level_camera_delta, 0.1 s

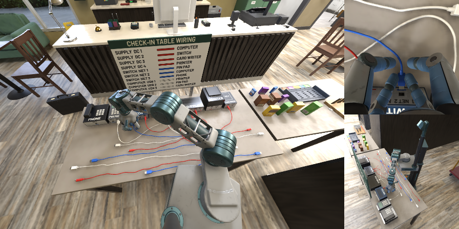R -264 679 400, 0 100 2, -82 -1 57, 30, tips 0 -28 157, 28 0 157, 0 21 159, -21 0 159. Base. Head 16 54. Camera 721, 0 81 59, 100 0 0

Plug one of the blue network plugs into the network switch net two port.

R498504510500500501485t500500500i500500500m500488494r513500494 B500500500
